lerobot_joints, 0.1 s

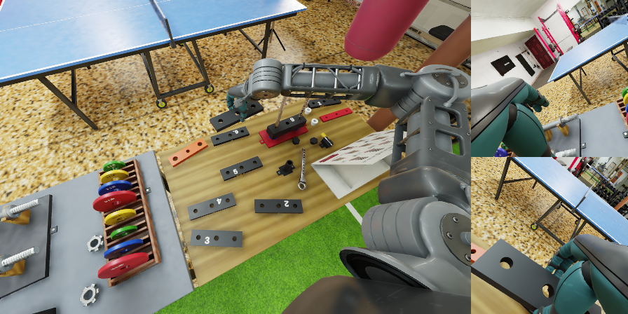R joints 99 80 -100 119 60 -67 58, 522 -373 288, 0 0 -100, 98 -22 0, 50, tips 15 14 125, 23 79 125, 6 79 125, -10 42 56. L joints -9 76 18 137 45 -61 48, 498 341 366, 39 -1 -92, -92 0 -39, 96, tips 15 12 123, 21 -106 124, 4 -106 125, -13 -107 122. Torso joints 370. Base. Head -45 60. Camera 207 -47 757, 35 -35 -87, -71 -71 0
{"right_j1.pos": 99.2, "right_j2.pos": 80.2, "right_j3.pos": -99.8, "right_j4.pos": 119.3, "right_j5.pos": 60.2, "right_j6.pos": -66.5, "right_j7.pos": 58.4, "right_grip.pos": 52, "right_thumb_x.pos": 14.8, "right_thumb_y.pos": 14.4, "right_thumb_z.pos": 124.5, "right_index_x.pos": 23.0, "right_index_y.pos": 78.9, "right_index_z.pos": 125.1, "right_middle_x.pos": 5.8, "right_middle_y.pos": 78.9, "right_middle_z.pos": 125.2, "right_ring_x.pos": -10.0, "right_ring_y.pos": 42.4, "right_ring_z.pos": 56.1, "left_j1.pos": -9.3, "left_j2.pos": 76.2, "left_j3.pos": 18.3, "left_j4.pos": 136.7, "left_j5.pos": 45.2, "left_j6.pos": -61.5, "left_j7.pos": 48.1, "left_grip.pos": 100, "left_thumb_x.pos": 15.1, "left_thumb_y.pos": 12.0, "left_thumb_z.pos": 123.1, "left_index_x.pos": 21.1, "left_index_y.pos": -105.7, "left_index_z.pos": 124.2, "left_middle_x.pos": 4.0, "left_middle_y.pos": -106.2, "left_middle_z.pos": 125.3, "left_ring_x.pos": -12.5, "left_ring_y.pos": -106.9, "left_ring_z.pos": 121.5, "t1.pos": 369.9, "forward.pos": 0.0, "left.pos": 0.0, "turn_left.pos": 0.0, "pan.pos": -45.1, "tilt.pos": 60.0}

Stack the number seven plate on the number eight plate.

{"right_j1.pos": 102.0, "right_j2.pos": 86.0, "right_j3.pos": -96.0, "right_j4.pos": 118.3, "right_j5.pos": 66.2, "right_j6.pos": -69.4, "right_j7.pos": 49.8, "right_grip.pos": 36, "right_thumb_x.pos": 18.8, "right_thumb_y.pos": 58.7, "right_thumb_z.pos": 109.4, "right_index_x.pos": 21.4, "right_index_y.pos": 55.8, "right_index_z.pos": 120.0, "right_middle_x.pos": 5.4, "right_middle_y.pos": 56.7, "right_middle_z.pos": 118.0, "right_ring_x.pos": -10.0, "right_ring_y.pos": 42.4, "right_ring_z.pos": 56.0, "left_j1.pos": -9.0, "left_j2.pos": 76.6, "left_j3.pos": 17.8, "left_j4.pos": 136.6, "left_j5.pos": 45.0, "left_j6.pos": -61.3, "left_j7.pos": 48.5, "left_grip.pos": 100, "left_thumb_x.pos": 15.0, "left_thumb_y.pos": 12.0, "left_thumb_z.pos": 123.1, "left_index_x.pos": 21.1, "left_index_y.pos": -105.7, "left_index_z.pos": 124.2, "left_middle_x.pos": 4.0, "left_middle_y.pos": -106.2, "left_middle_z.pos": 125.3, "left_ring_x.pos": -12.6, "left_ring_y.pos": -106.9, "left_ring_z.pos": 121.5, "t1.pos": 370.2, "forward.pos": 0.0, "left.pos": 0.0, "turn_left.pos": 0.0, "pan.pos": -45.2, "tilt.pos": 60.1}
